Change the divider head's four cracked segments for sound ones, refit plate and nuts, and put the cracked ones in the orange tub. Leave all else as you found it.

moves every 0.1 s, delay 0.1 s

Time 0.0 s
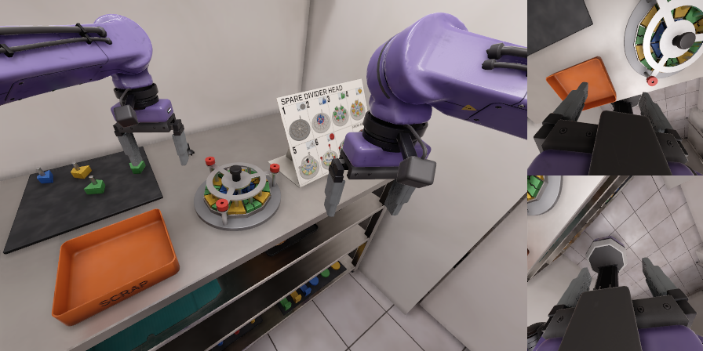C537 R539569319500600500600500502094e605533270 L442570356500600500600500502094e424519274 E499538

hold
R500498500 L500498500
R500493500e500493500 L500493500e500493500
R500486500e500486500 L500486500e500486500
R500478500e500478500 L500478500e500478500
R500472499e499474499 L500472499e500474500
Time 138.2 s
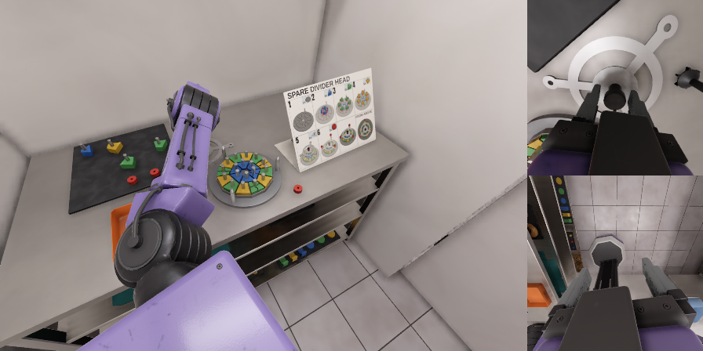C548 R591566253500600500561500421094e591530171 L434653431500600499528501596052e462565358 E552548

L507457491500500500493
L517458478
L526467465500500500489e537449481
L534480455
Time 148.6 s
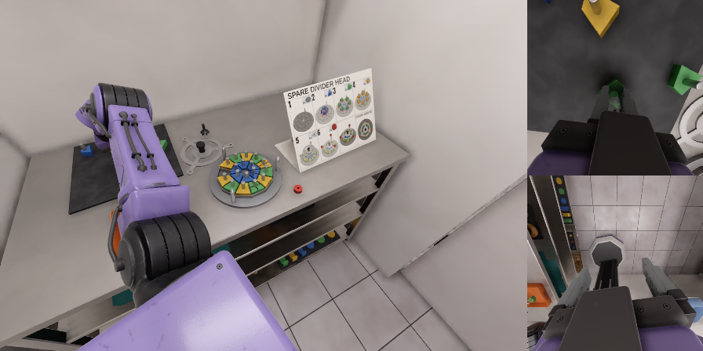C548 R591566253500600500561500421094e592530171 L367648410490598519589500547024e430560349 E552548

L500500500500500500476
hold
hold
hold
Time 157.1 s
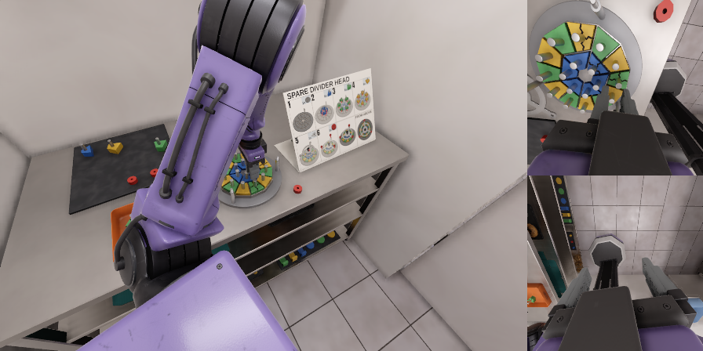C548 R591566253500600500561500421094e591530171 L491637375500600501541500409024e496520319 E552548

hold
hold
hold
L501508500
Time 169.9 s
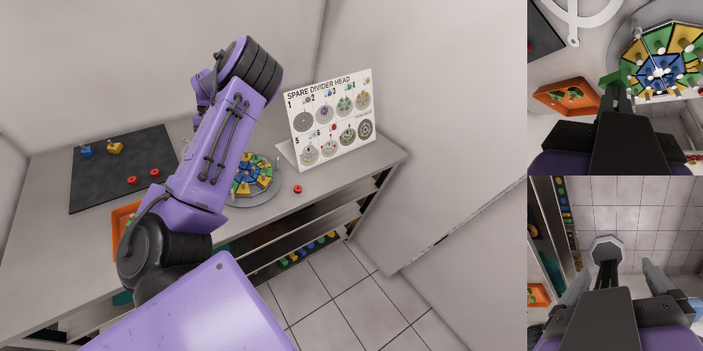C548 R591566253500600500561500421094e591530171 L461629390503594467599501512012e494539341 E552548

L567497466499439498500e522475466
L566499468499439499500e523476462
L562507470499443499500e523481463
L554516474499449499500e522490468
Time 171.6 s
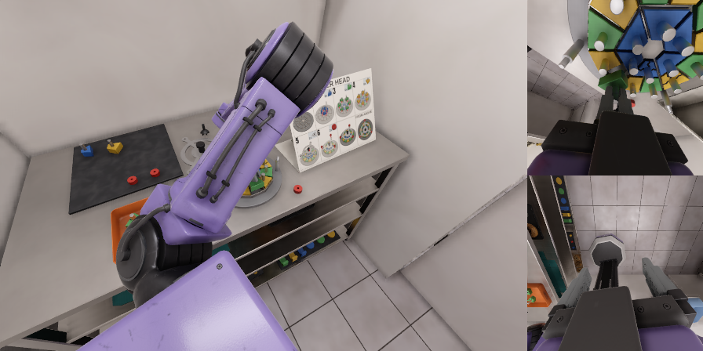C548 R591566253500600500561500421094e591530171 L492639374530594485544501590012e506533326 E552548

L500502502
L500504501
L499506500
L499506500
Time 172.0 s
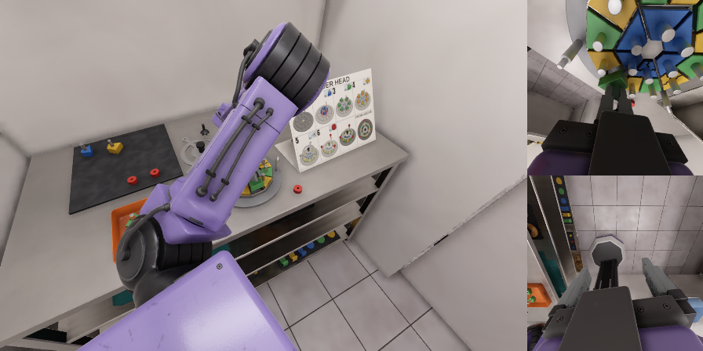C548 R591566253500600500561500421094e592530171 L493640375531594484544501590012e506534328 E552548

L500506500
L500506500
L500507500
L500507500e504506502
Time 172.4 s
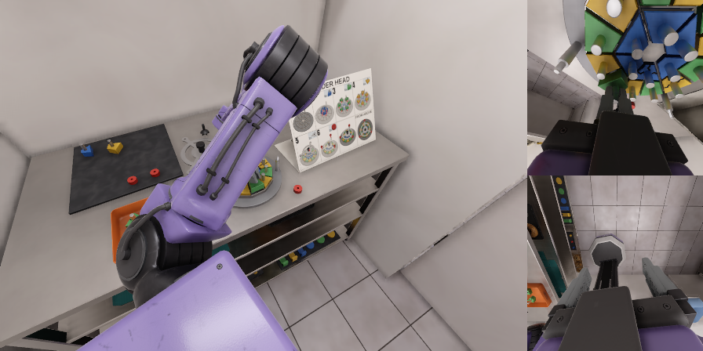C548 R591566253500600500561500421094e591530171 L492642375531594484544501590012e505535329 E552548

L500506500
L500506500
L500506500
L500506500
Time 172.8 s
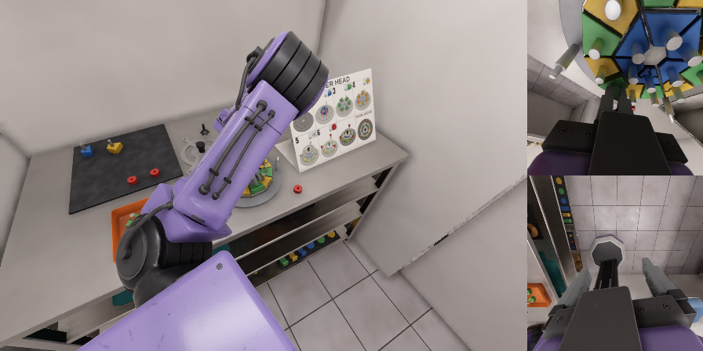C548 R591566253500600500561500421094e591530171 L492645375531594484544501590012e506537330 E552548

L500506500
L500505500
L500505500
L500504500
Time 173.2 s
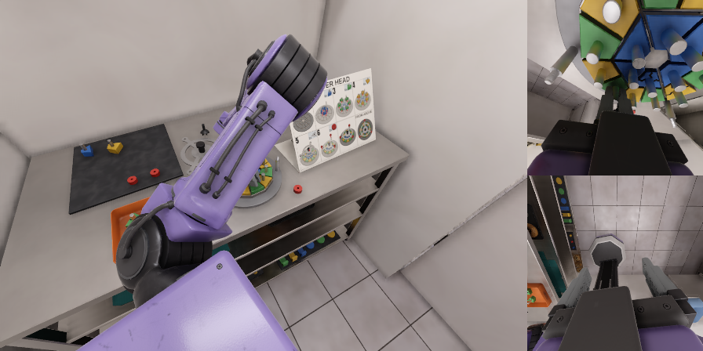C548 R591566253500600500561500421094e591530171 L492646375531594484544501590012e506538331 E552548

L500504500
L500505500
L500500501500500500500
L500500500
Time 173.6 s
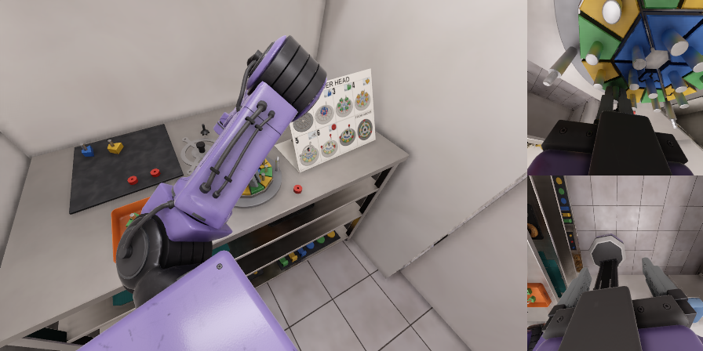C548 R591566253500600500561500421094e591530171 L492647375531594484544500590012e506538332 E552548

hold
hold
hold
hold
L500501500500500500512
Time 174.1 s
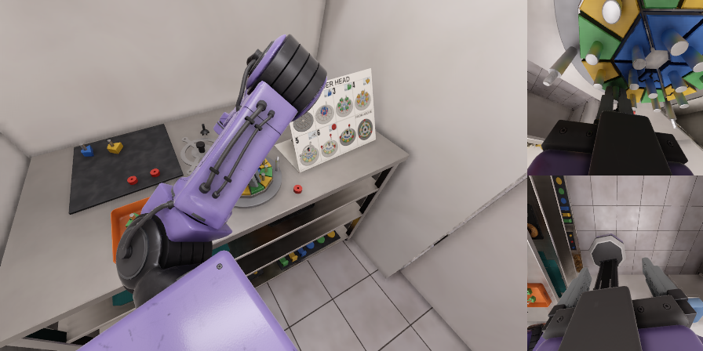C548 R591566253500600500561500421094e591530171 L492647375531594484544500590012e506537331 E552548

hold
hold
hold
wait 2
L499492500
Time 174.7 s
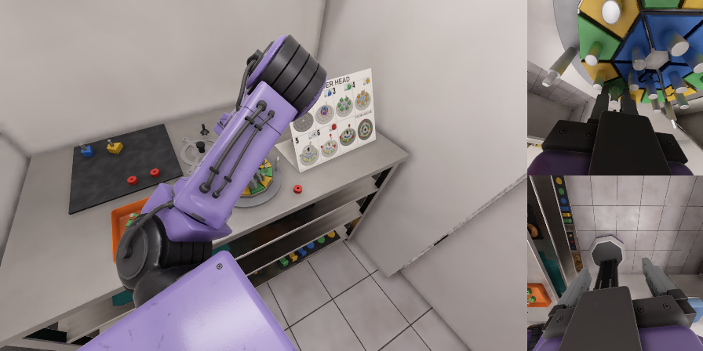C548 R591566253500600500561500421094e591530171 L493647375531594484544500590024e506538331 E552548

L500482501
L502468507500500501500
L505461516500500502500e499486487
L509465533501500503500e500496496
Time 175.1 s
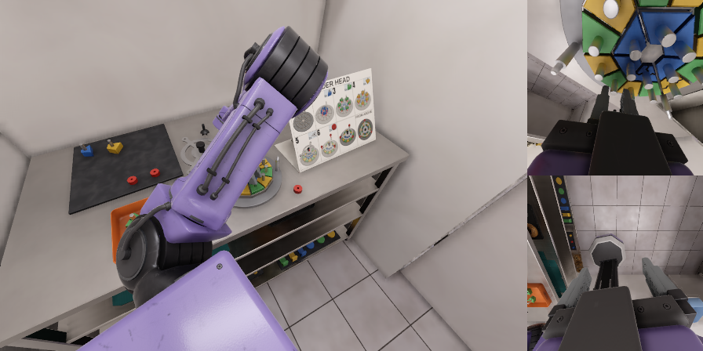C548 R591566253500600500561500421094e591530171 L493639377530594485544501590024e506533328 E552548

L513478547502500504500e500508508
L515493557503500505500e499519520
L515504558503500505500e498525525
L512511546503500504500
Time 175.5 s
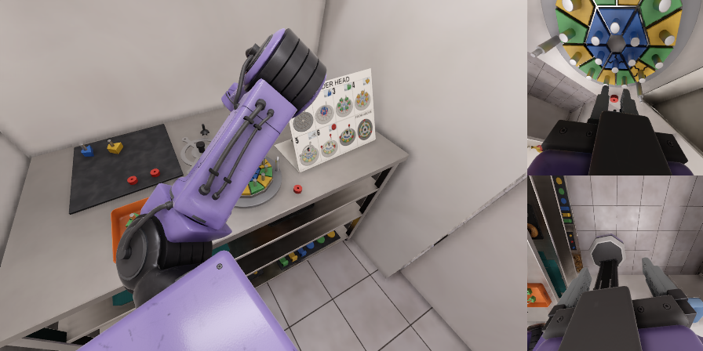C548 R591566253500600500561500421094e591530171 L498634394525596487544501590024e505538332 E552548

L508514529
L504511514
hold
hold
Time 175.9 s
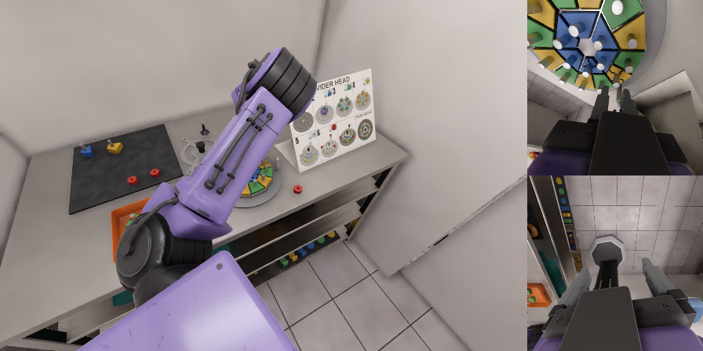C548 R591567253500600500561500421094e591530171 L500637401523597488544501590024e505543337 E552548

hold
L500507500
L500515500
L500524499
L500527499
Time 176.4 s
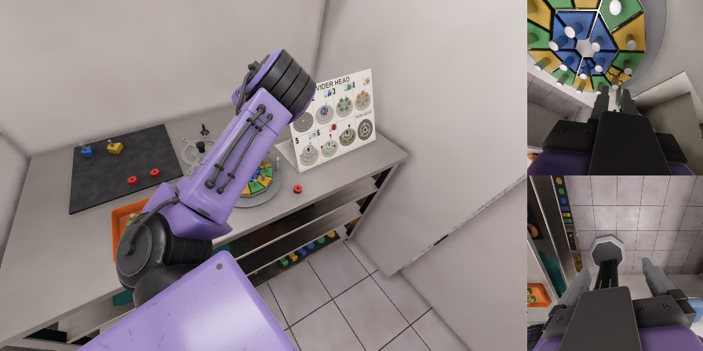C548 R591567253500600500561500421094e591530171 L500640401523597489544500590024e505545338 E552548

L500522499
L500513500
hold
L500501500
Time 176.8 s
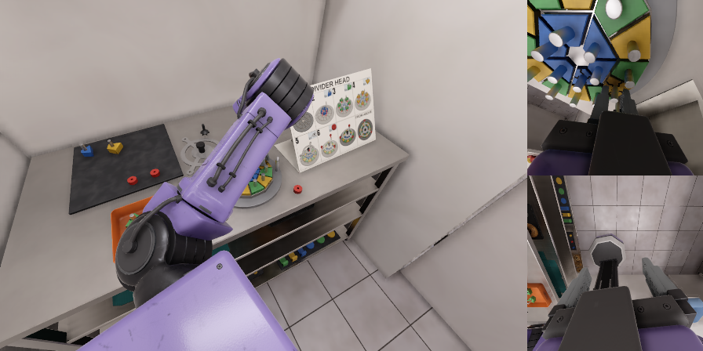C548 R591567253500600500561500421094e591530170 L500647401523597488544500590024e505548339 E552548

hold
L500500500500500500476
hold
hold
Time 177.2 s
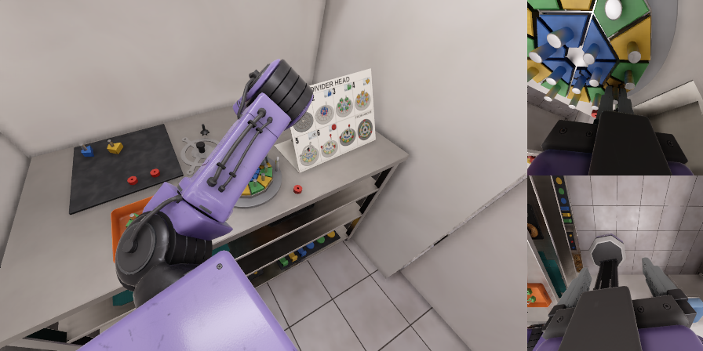C548 R591567253500600500561500421094e591530171 L500647401523597489544500590012e505548340 E552548

hold
L500498500
L500493499e503499497
L500487500
L500480500
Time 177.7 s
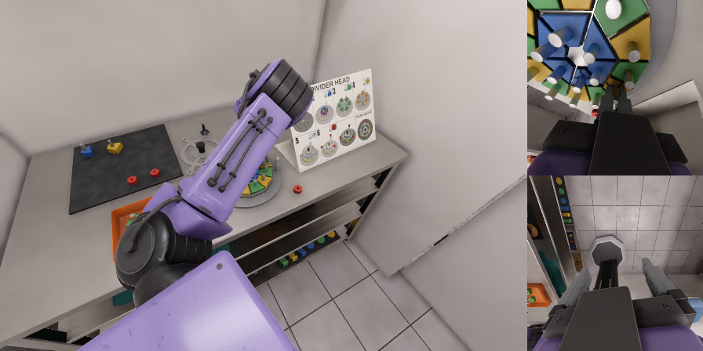C548 R591566253500600500561500421094e591530171 L500645401523597489544500590012e505548339 E552548

L500474500
L500468499
L500467500
L499469500
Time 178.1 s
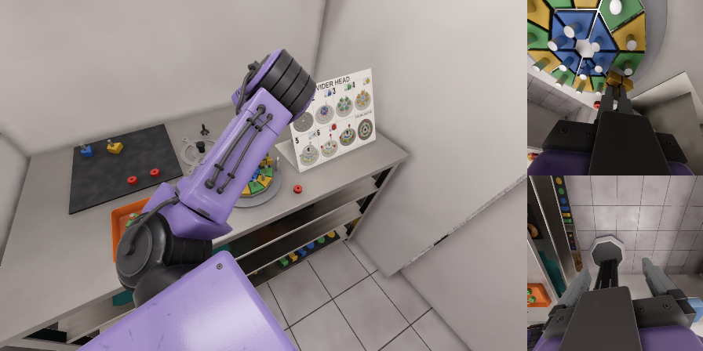C548 R591566253500600500561500421094e591530171 L500636401523597489544500590012e504542336 E552548

L500477500e500491493
Le501496496
hold
L500499500
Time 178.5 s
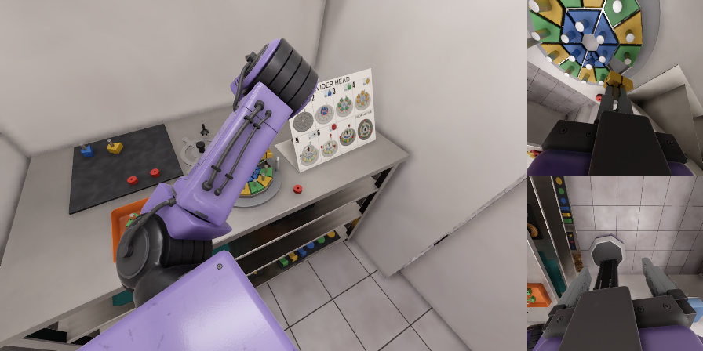C548 R591566253500600500561500421094e591530171 L500630401523597489544500590012e504540334 E552548

hold
hold
L497492497500501500500
L491485492500502500500
L478480481500506500500
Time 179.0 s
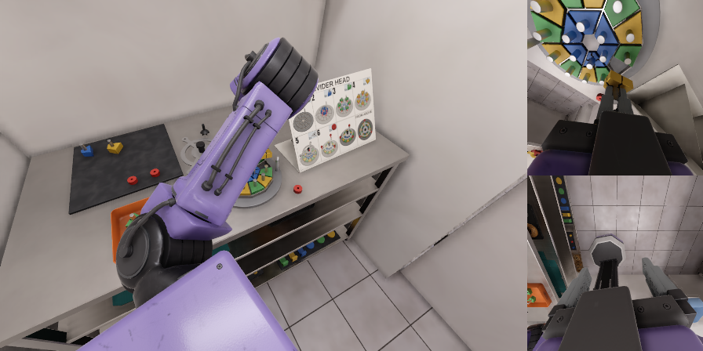C548 R591566253500600500561500421094e591530170 L499628400523597488545500590012e504538333 E552548

L464482469500509500500e496480485
L454487461500512500500e496481485
L449493457499514500500e496484487
L447498455499514501500e494486490
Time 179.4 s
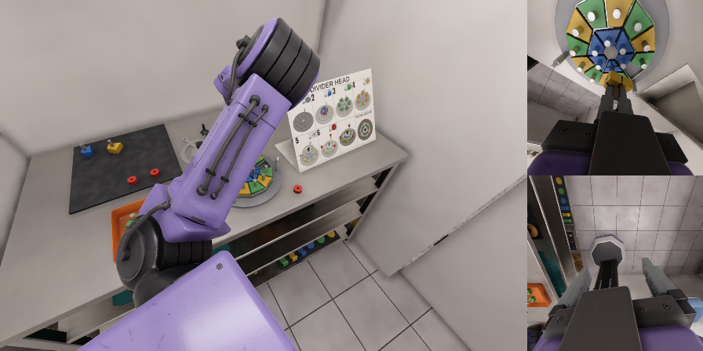C548 R591566253500600500561500421094e591530171 L488624391522597487553499585012e503533330 E552548

L446500454499514501500e493488492
L446500454499514501500e493490494
L445500454499515501500e492492497
L445500454499515501500e492493499
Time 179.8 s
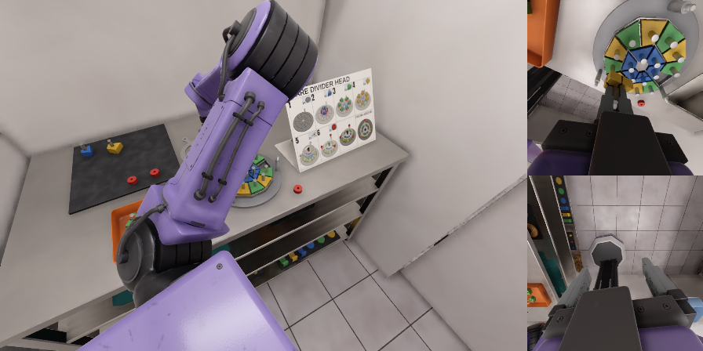C548 R591566253500600500561500421094e591530171 L467623374519597483568500573012e500527326 E552548

L445500454499515500500e491495502
L446500454499514500500e489496504
L446500455499514500500e487497506
L445500454499514501500e486498508
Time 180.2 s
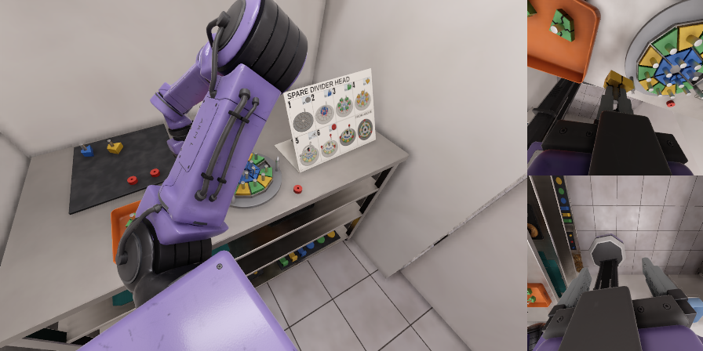C548 R591566253500600500561500421094e591530171 L449623360517596479579500561012e496526327 E552548

L445500454499514501500e484499510
L445500454499514501500e481500512
L445500455499515501500e478500514
L445501455500515501500e474501515
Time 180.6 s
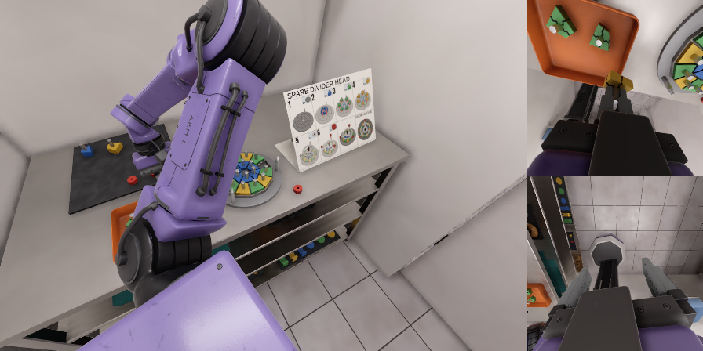C548 R591566253500600500561500421094e591530171 L431623345513596477588500548012e489525331 E552548

L446504455500514501500e470502517
L449516458499513501500e464506521
L455529462499512501500e458511524
L465545471499510501500
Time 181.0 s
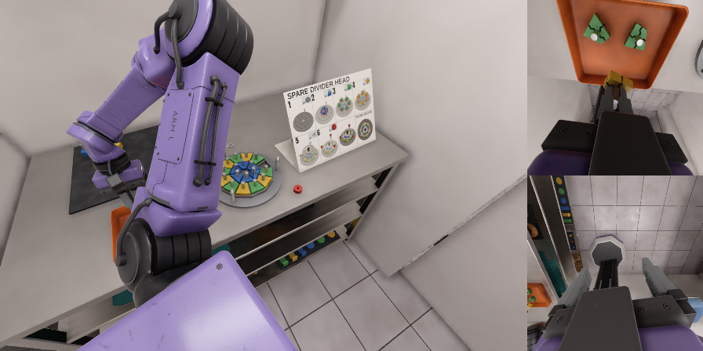C548 R591566253500600500561500421094e591530171 L414628331509596475594500534012e477526337 E552548

L476554480
L486553489500504501500
L494545495
L498530498500501501500
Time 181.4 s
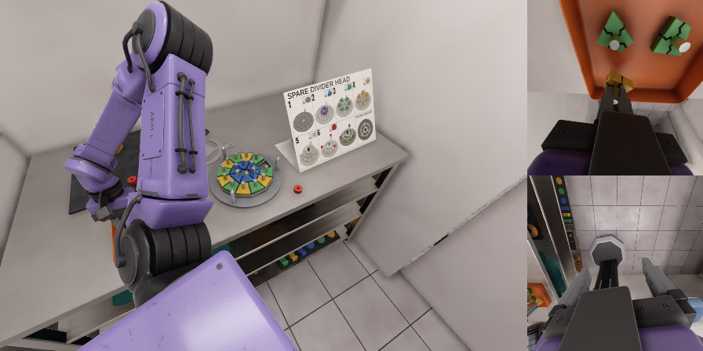C548 R591566253500600500561500421094e592530170 L408645326508596474596500528012e463532344 E552548

L500518499
L499509500
L500505500
hold
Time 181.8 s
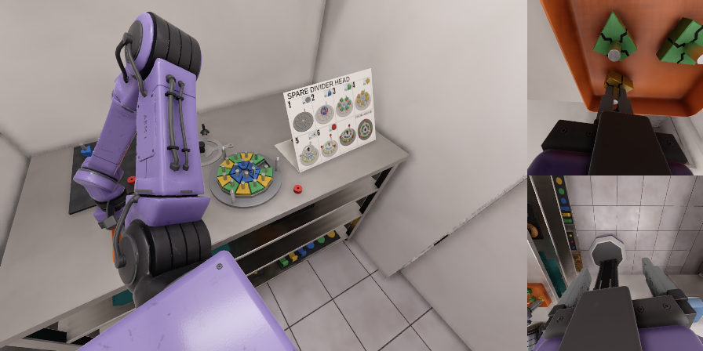C548 R591566253500600500561500421094e591530171 L408650326507596474596500528012e460535346 E552548

L500501500500500500512
hold
hold
hold
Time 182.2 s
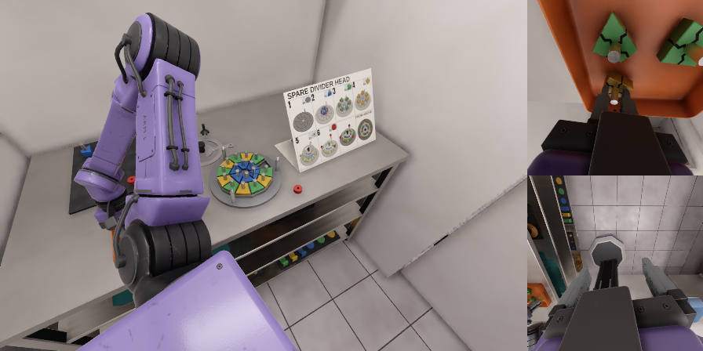C548 R591566253500600500561500421094e591530171 L408650326507596474596500528024e460535346 E552548

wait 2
L500491500
L501480501
L509467507500502500500e531486490
L520461514500504500500e543483485
L534468525500506500500e551485482
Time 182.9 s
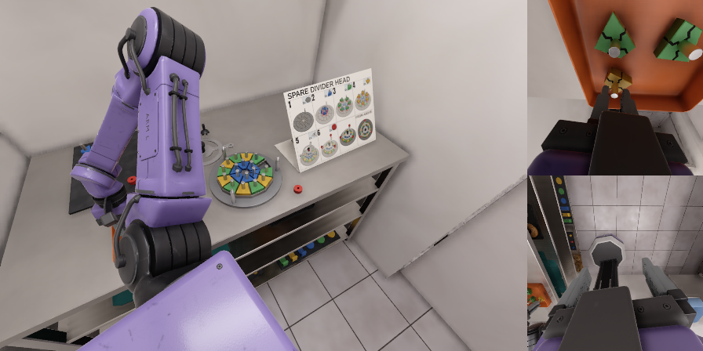C548 R591566253500600500561500421094e592530171 L409643327507596474596501527024e468531343 E552548

L545480534500509500500e551488480
L552492540500510500500e548493480
L554497543500511499500e543496481
L555500544500511499500e538499482
